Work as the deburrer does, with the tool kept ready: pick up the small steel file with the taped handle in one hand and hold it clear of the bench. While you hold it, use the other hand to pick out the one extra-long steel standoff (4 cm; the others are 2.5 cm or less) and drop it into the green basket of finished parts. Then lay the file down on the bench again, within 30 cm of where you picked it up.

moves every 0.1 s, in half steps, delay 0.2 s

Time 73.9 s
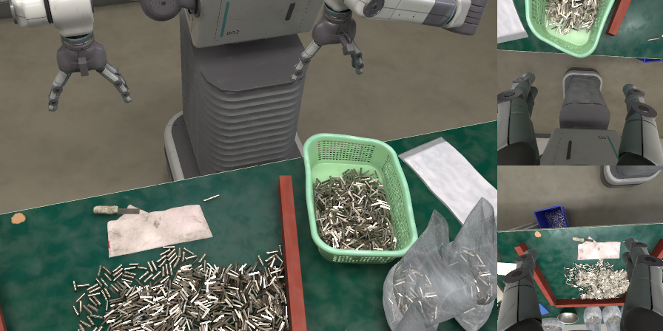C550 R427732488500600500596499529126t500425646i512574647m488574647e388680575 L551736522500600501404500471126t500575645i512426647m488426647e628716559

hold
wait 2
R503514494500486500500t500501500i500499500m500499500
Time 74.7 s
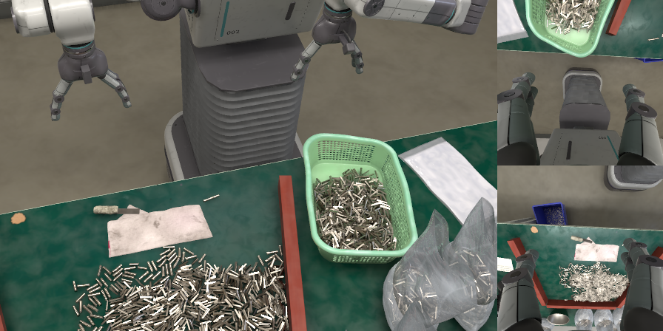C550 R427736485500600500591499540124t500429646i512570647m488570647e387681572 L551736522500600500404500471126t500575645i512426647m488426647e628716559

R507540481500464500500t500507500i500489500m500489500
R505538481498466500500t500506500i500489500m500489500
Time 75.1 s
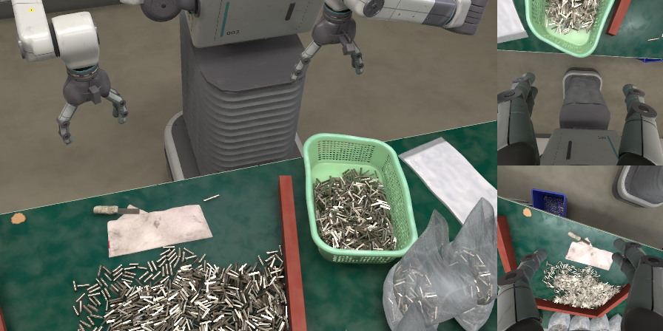C550 R428745480500600501578500563097t500441646i512555647m488555647e386685566 L551736522500600500404500471126t500575645i512426647m488426647e628716559

R507540481500464500500t500507500i500489493m500489493
R507542483500464500500t500508500i500488487m500488487
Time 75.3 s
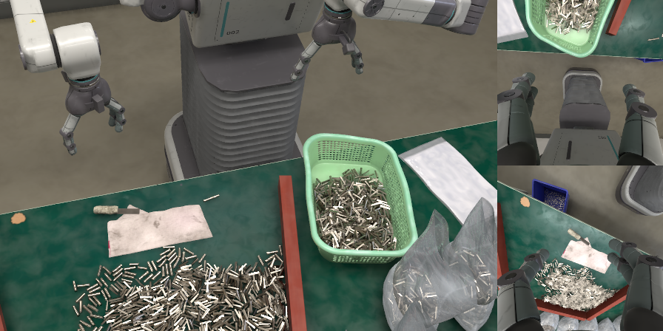C550 R429750478500600500569500572087t500444646i512548647m488548647e385687563 L551736522500600500404500471126t500575645i512426647m488426647e628716559

R505540483498466500500t500509498i500488486m500488486
R505542485498466500500t500509494i500489490m500489490
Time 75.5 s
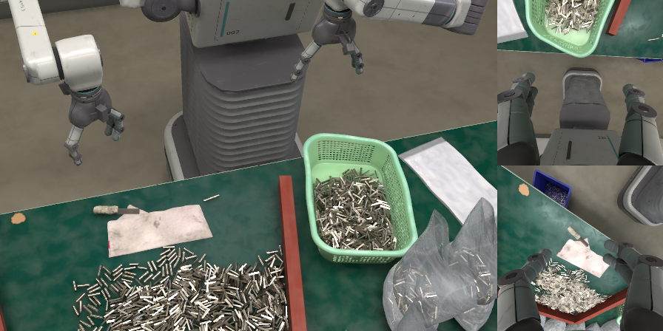C550 R429754475500600501559500581075t500448646i512540643m488540643e385689560 L551736522500600500404500471126t500575645i512426647m488426647e628716559

R505540485498464500500t500509491i500490495m500490495
R504542486500464502500t500510488i500497499m500497499
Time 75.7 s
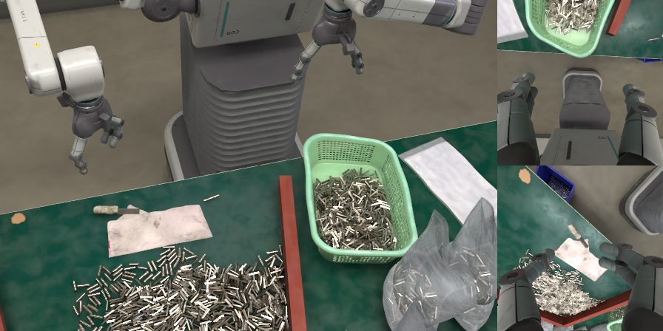C550 R430759473500600500548500588061t500454645i512532633m488532633e385691557 L551736522500600500404500471126t500575645i512426647m488426647e628716559

R504544488500464502500t500511489i500496500m500496500
R506544491500464500500t500510492
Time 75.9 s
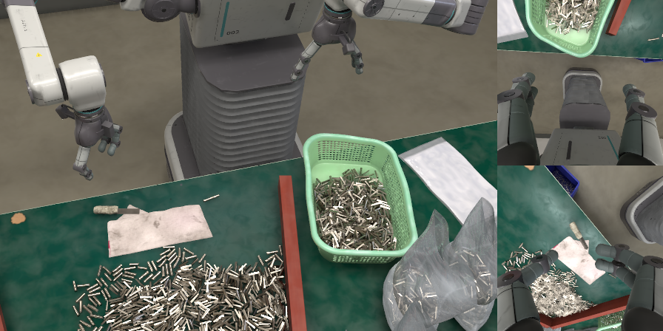C550 R430764471500600500536500593050t500460639i512527631m488527631e385693555 L551736522500600500404500471126t500575645i512426647m488426647e628716559

R504544490498464500500t500508496
R503542492498466500500t500501502
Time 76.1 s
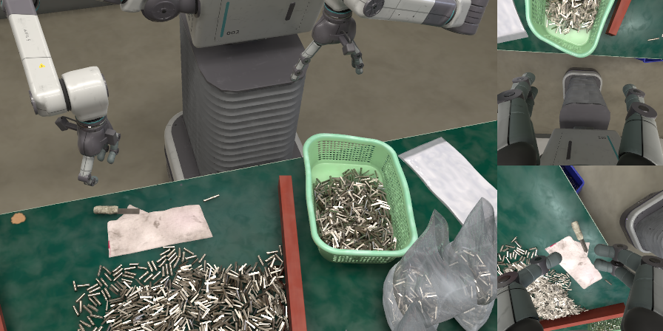C550 R430769470499600500524500597041t500468632i512526631m488526631e385695552 L551736522500600500404500471126t500575645i512426647m488426647e628716559

R503544494500466500500t500500502i500495498m500495498
R503544496500466500500t500502500i500500499m500500499
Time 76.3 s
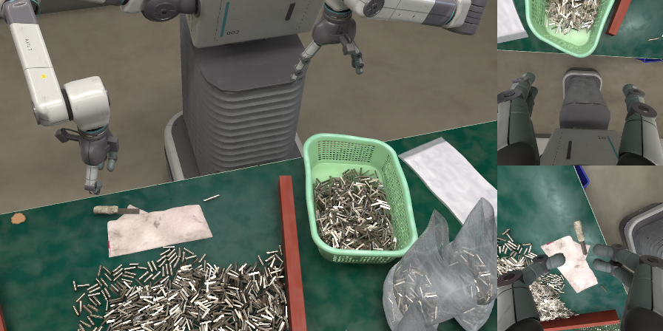C550 R431774469499600500511500599035t500472629i512525631m488525631e385697550 L551736522500600500404500471126t500575645i512426647m488426647e628716559

R502546498500468500500i500501500m500501500
R500544502500480500500
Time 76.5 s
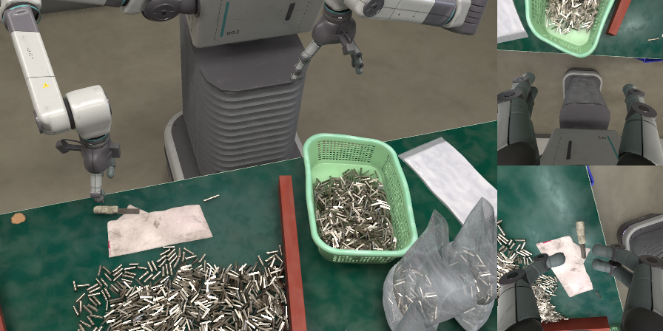C550 R431779468499600500498500600034t500471631i512523630m488523630e385699549 L551736522500600500404500471126t500575645i512426647m488426647e628716559

R499538504498492500500
R501522504
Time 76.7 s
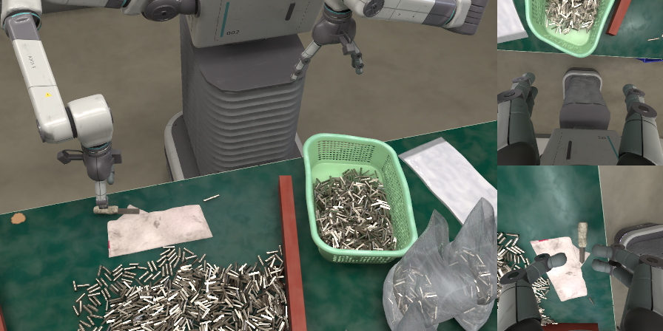C550 R431784467499600500487500599033t500474630i512524630m488524630e385701547 L551736522500600500404500471126t500575645i512426647m488426647e628716559

hold
hold
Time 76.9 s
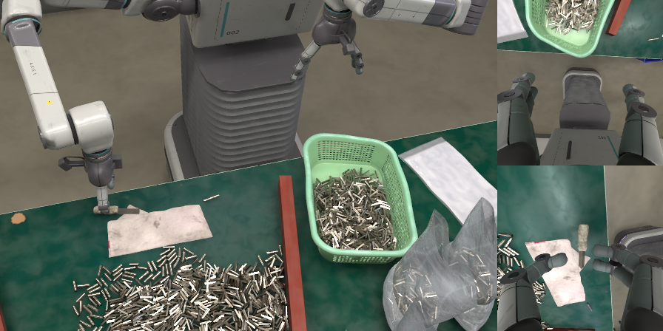C550 R431788468499600500486500599033t500474630i512524630m488524630e385702546 L551736522500600501404500471126t500575645i512426647m488426647e628716559

hold
R500496502
hold
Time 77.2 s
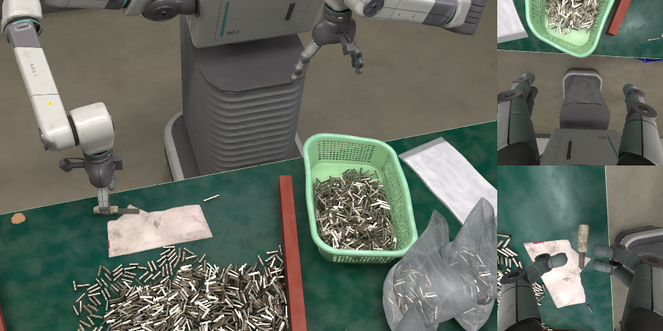C550 R431789467499600499486501599033t500474630i512524630m488524630e385702546 L551736522500600500404500471126t500575645i512426647m488426647e628716559

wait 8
R495520507500506500500
R492546511500512500500
R492558511500512500500
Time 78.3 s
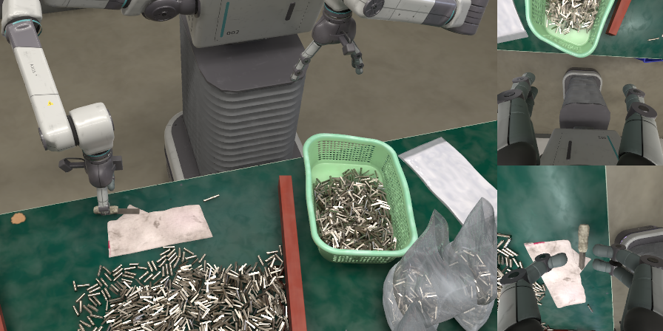C550 R431789467499600499486501599033t500474630i512524630m488524630e385702546 L551736522500600501404500471126t500575645i512426647m488426647e628716559

R497552508500510500500
R497540506
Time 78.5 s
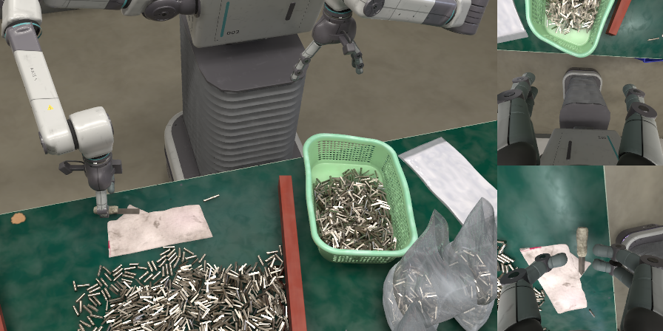C550 R430794468499600500490500600033t500474630i512524630m488524630e384704545 L551736522500600500404500471126t500575645i512426647m488426647e628716559

R499526504t500503500i500497500m500497500
R499514504t500505500i500495500m500495500
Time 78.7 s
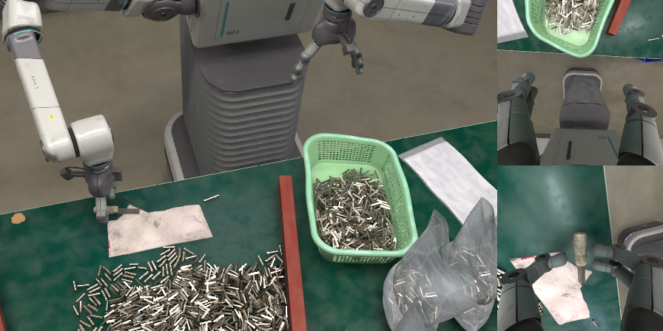C550 R430800469499600500494500600033t500474630i512524630m488524630e384705544 L551736522500600501404500471126t500575645i512426647m488426647e628716559

hold
R499500504i500495500m500495500
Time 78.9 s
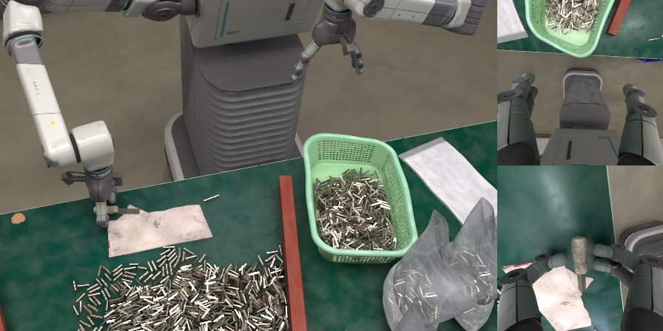C550 R430803469499600500494500600033t500474630i512524630m488524630e385706543 L551736522500600501404500471126t500575645i512426647m488426647e628716559

Rt500503500i500495500m500496500
Rm500496500
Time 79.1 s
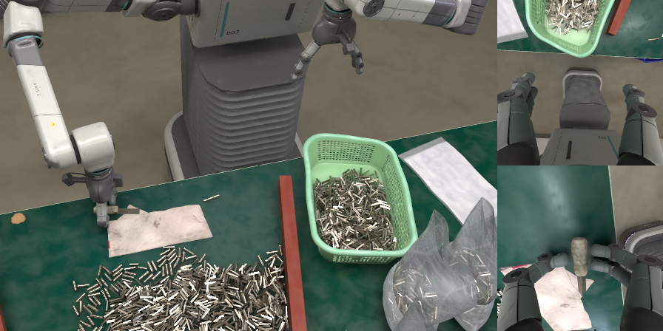C550 R430804469499600499494501600026t500478630i512521630m488521630e385706543 L551736522500600500404500471126t500575645i512426647m488426647e628716559

Rt500503500i500495500m500496500
Rt500503500i500496500m500496500
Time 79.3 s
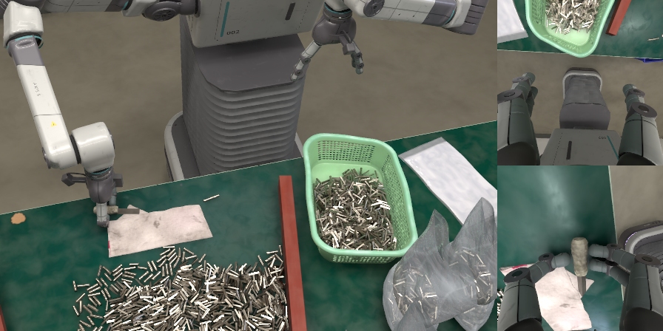C550 R430804469499600499494501600023t500479629i512518630m488518630e385706543 L551736522500600500404500471126t500575645i512426647m488426647e628716559

Rt500504500i500496500m500496500 L498498502498502500500t500497500i500503500m500503500
Rt500499500i500501500m500499500 L482508489498512500500t500492500i500508500m500508500e490486496
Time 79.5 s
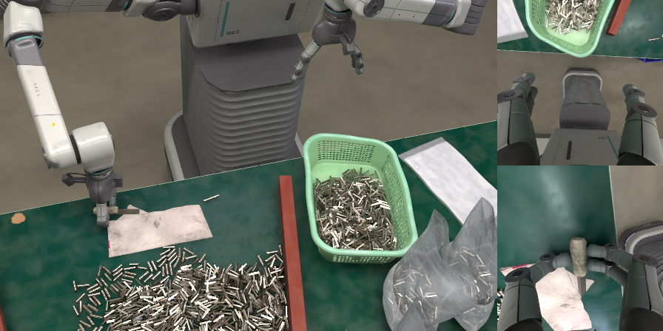C550 R430804469499600499494501600019t500480629i512516630m488516630e385706543 L551736522500600501404500471126t500575645i512426647m488426647e628716559

Rt500503498i500498499m500498499 L463520476498522500500t500488500i500512500m500512500e477468492
Rt500506497i500495498m500496498 L449528465498530498500t500489500i500511500m500511500e464462486
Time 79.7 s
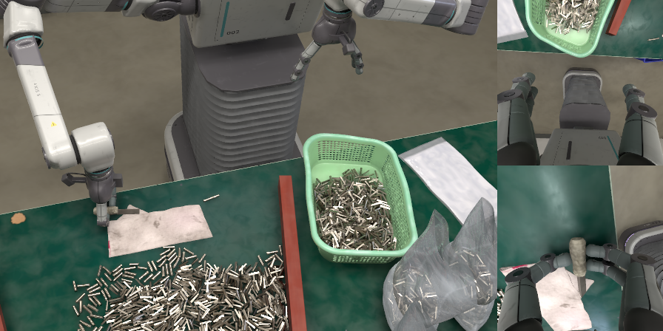C550 R430804469499600499494501600017t500481629i512515630m488515630e385706543 L551736522500600500404500472126t500574646i512427647m488427647e628716559

Rt500509496i500493497m500494497 L441532462498534500500t500491500i500511500m500511500e455466481
L439534462498534500500t500494500i500511500m500511500e448486471
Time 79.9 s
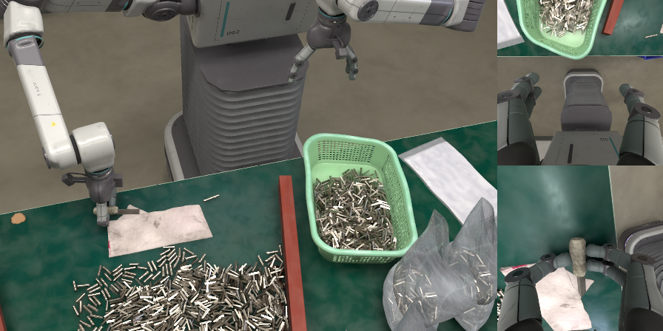C550 R430804469499600499494501600017t500481629i512515630m488514630e385706543 L547738519500600500402500479116t500567646i512434647m488434647e626712558

Rt500509496i500492497m500493497 L442536460496536499500t500495500i500511500m500511500e447508465
L442534460496536499500t500495500i500511500m500511500e447516465
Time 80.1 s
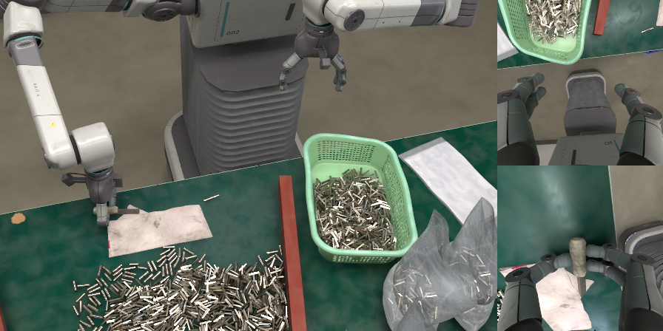C550 R429804469499600500494500600015t500482629i512514630m488514629e385706543 L541742515501600499400501492103t500561646i512440647m488440647e621708556

R501496504 L442532460496536499500t500493499i500511496m500511496
R501488504 L438534460498536500500t500492499i500511492m500511492
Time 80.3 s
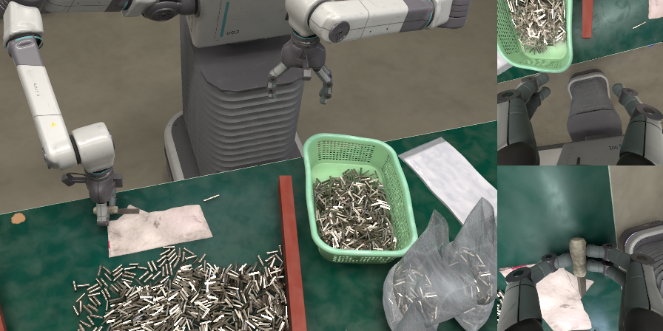C550 R429804469499600500494500600014t500482628i512514630m488514629e385706543 L534746510502600498400502505093t500558646i512447647m488447647e615709553

R501474504 L438534460496536501500t500491500i500512487m500512487
R500456502 L441534462496534501500t500491497i500512487m500512487
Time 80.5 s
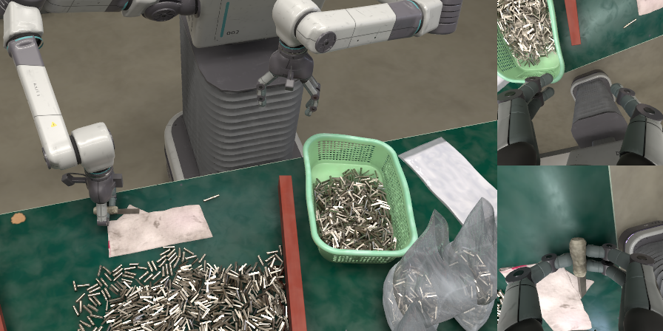C550 R429804469499600500494500600014t500482629i512514630m488514629e385706543 L528750506502600497402502518083t500554646i512454646m488454646e609710549

R496440501500498500500 L441534462496536501500t500491494i500511491m500511491
R485426495500488500500 L442534460496536501500t500491490i500510496m500510496
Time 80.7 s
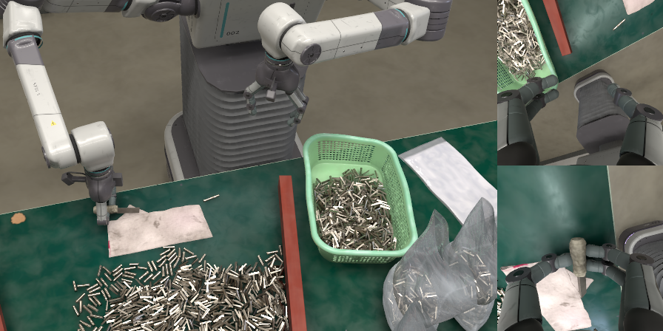C550 R429802469499600500494500600014t500482629i512514630m488514629e385706544 L521753501501600497405502530069t500549645i512462639m488462639e603712546

R472418487500478500500 L440534460496536501500t500490487i500510499m500510499
R458420481500472500500 L440538460498536500500t500489490i500511500m500511500
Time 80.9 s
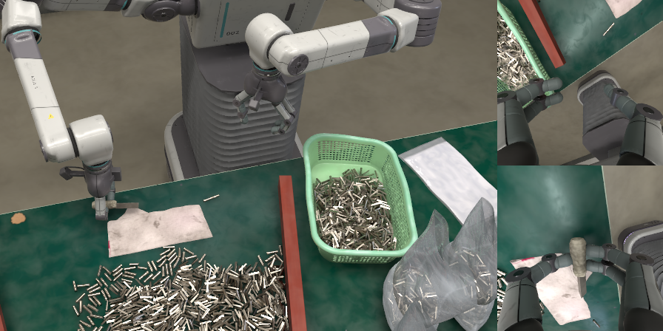C550 R429797469499600500494500600014t500482629i512514630m488514629e384705545 L515757497501600496410502543056t500543643i512470632m488470632e596714544

R449432478500472500500 L441540462496536501500t500491494i500505500m500505500
R451450478500478500500 L445544465498536502500t500493498i500505500m500505500
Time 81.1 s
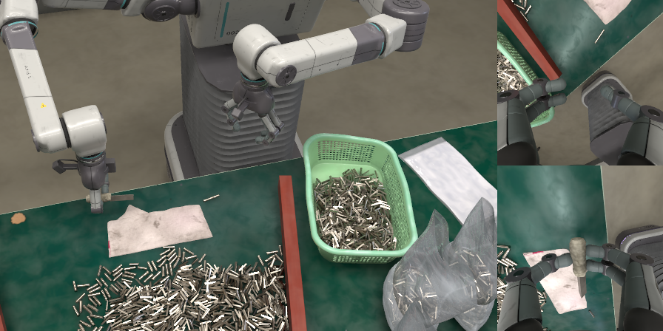C550 R426789467500600499486500599014t500482629i512514630m488514629e383704548 L509761492500600495416503554044t500536636i512475631m488475631e590716542

R462466482500484500500 L451548466498536502500t500495500i500502500m500502500
R479480491 L456558471498536500500t500495500
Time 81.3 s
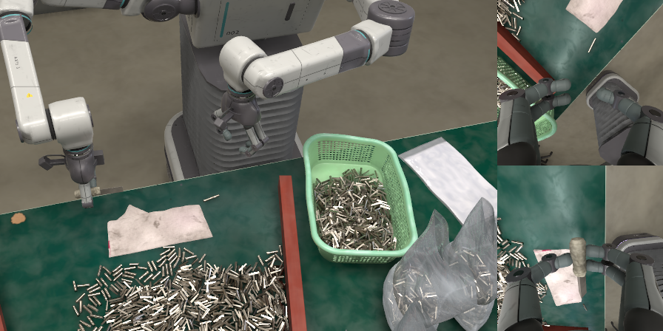C550 R421782465500600500476500597014t500482629i512514630m488514629e382704549 L502766488499600494424503565032t500530630i512481631m488481631e583718540

L463564476498534502500t500493500
R501496504500500502500 L472568483498530502500t500494500
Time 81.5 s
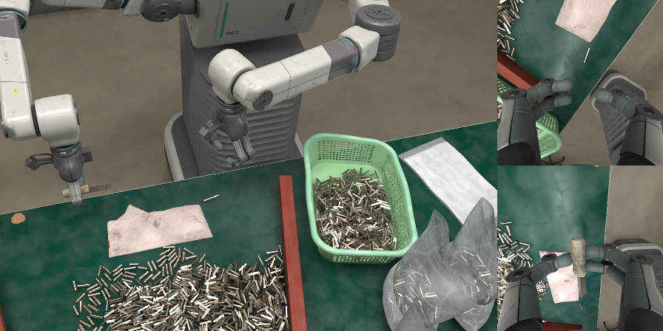C550 R417778462500600500470501595014t500482629i512514630m488514629e382704550 L496771484498600494433503574027t500527630i512482631m488482631e576721539

L484568489498522500500t500497500
L492558497500512500500t500498499i500503499m500503499
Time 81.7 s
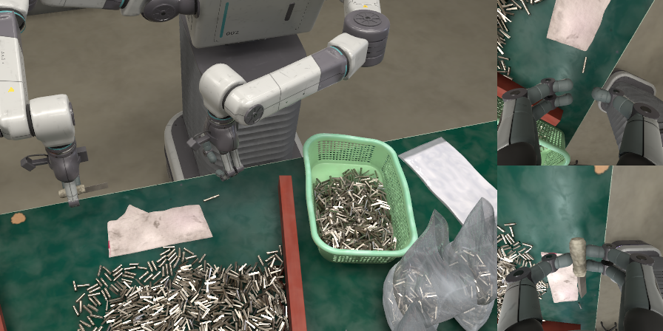C550 R416778462500600500469500595014t500482629i512514630m488514629e382704550 L492778481497600494443503582024t500523630i512483631m488483631e571725539

L500542502t500498500i500501500m500501500
L502522502t500498499i500502499m500502499
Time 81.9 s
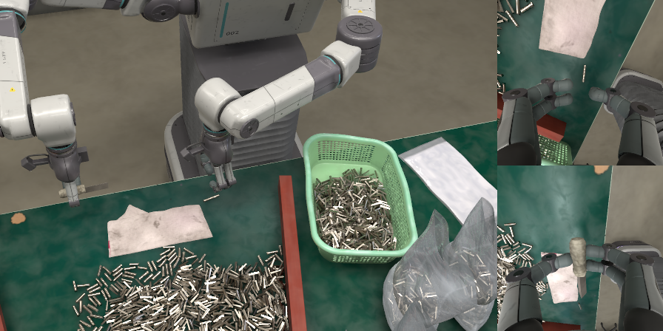C550 R416778462500600500469500595014t500482629i512514630m488514629e382704549 L490786480497600494450503587020t500520630i512483631m488483631e568729539

L504508503t500499500i500499500m500499500
hold
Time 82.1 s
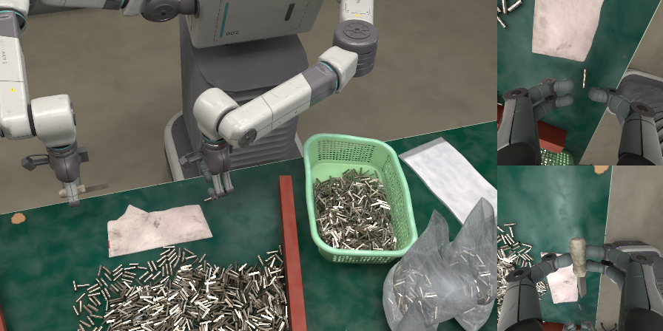C550 R416778462499600500469500595014t500482629i512514630m488514629e382704549 L490791479497600495452503588018t500519629i512484630m488484630e568731539

hold
hold
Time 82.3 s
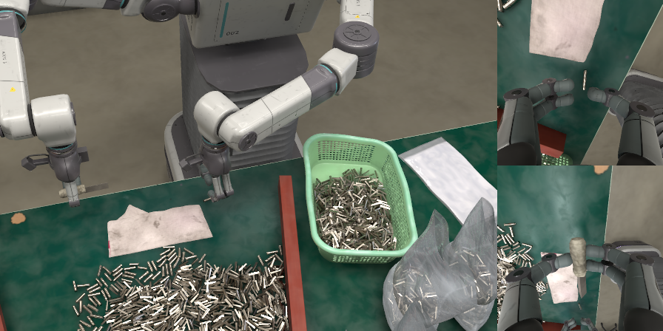C550 R416778462499600500469500595014t500482629i512514630m488514629e382704549 L490792479497600495452503588017t500518629i512484630m488484630e568732539

hold
L501496504
R501492506 L503494507
hold
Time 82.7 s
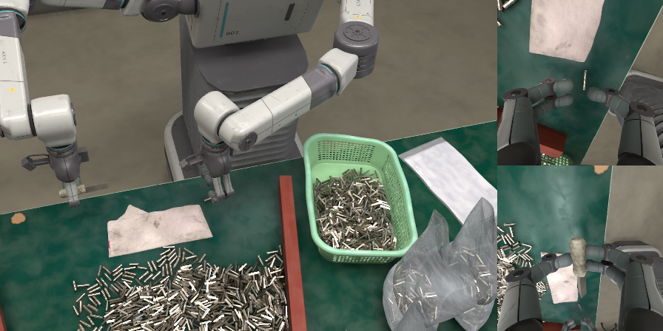C550 R416778462499600500469500595014t500482629i512514630m488514629e382704549 L490792479497600495452503588018t500518629i512483630m488483630e568732539

R501492506
hold
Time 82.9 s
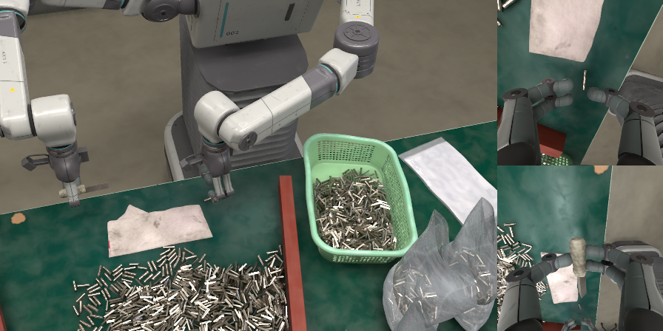C550 R416778462499600500469500595014t500482629i512514630m488514629e382704550 L490792480497600495452503588018t500518629i512483630m488483630e568732539

hold
L499518508
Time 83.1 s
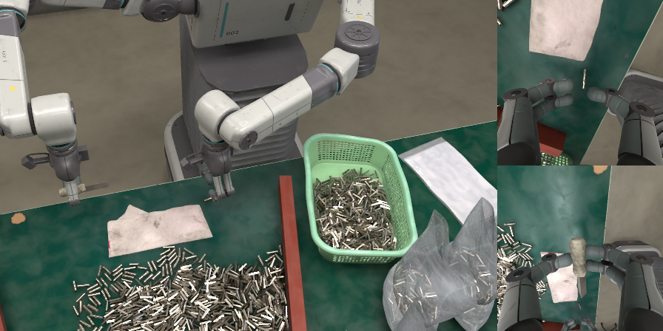C550 R416777462499600500469500595014t500482629i512514630m488514629e382704550 L490792480497600495452503588018t500518629i512483630m488483630e569732539

L498540514
L500548512
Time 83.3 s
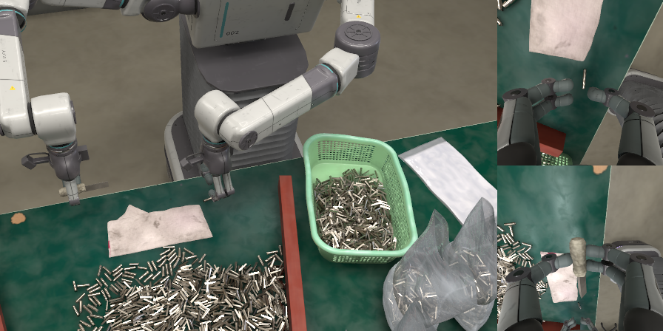C550 R416777462499600500469500595014t500482629i512514630m488514629e382704550 L490792480497600495452503588018t500518629i512483630m488483630e568732539

L501544508
L501534504
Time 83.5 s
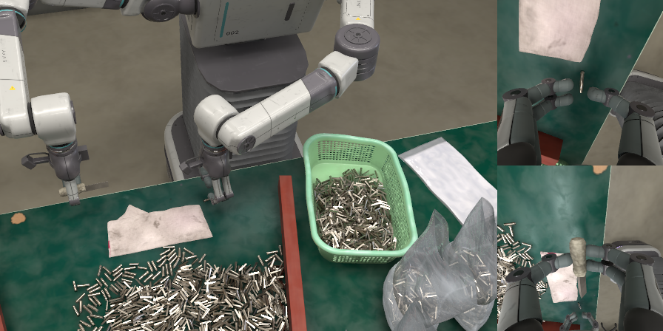C550 R416777462499600500469500595014t500482629i512514630m488514629e382704550 L489798481497600495452503588018t500518629i512483630m488483630e569734539

L501524504
L502510502
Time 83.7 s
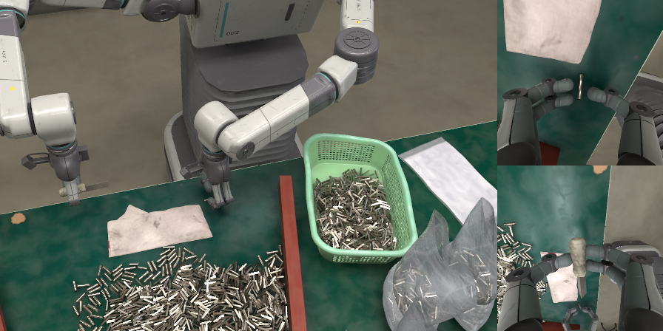C550 R416777462499600500469500595014t500482629i512514630m488514629e382704550 L489803481497600495452503588018t500518629i512483630m488483630e569736539

Lt500500501
Lt500496501i500505500m500504501
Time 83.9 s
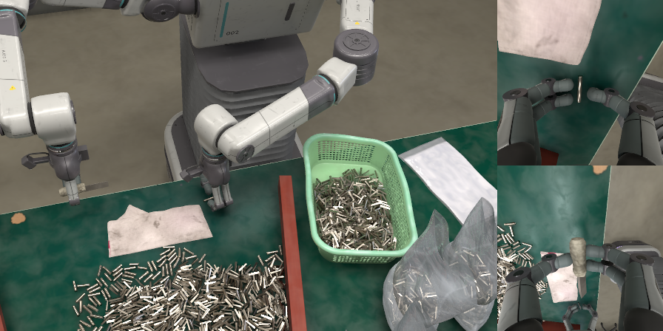C550 R416777462499600500469500595014t500482629i512514630m488514629e382704550 L489804481496600495452503588018t500518628i512483630m488483630e569738539

hold
hold
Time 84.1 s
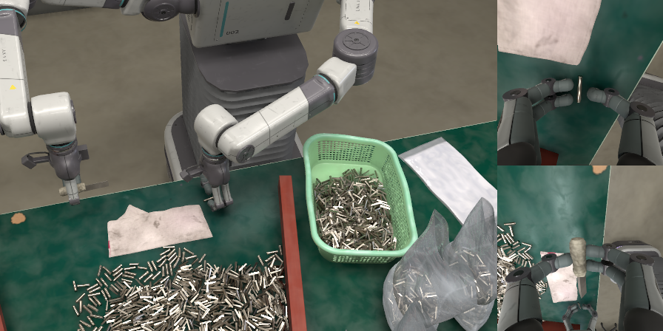C550 R416777462499600500469500595014t500482629i512514630m488514629e382704550 L489804481497600495452503588017t500518628i512483630m488483630e569738539

Lt500497501i500505500m500504501
Li500505500
